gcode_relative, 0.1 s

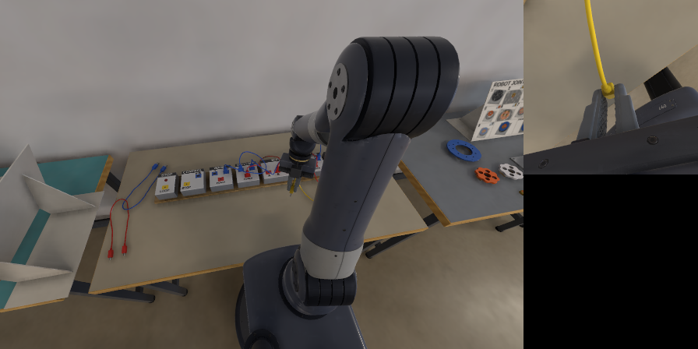R 352 -30 191, -24 11 -96, -45 -89 1, 12. Base. Head -10 54. Camera 13 141 770, 58 -10 -81, -18 -98 0

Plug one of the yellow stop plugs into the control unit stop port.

G91 G1 X8.8 Y21.5 Z2.5 A-1.3 B-2.9 C1.5 S0.0
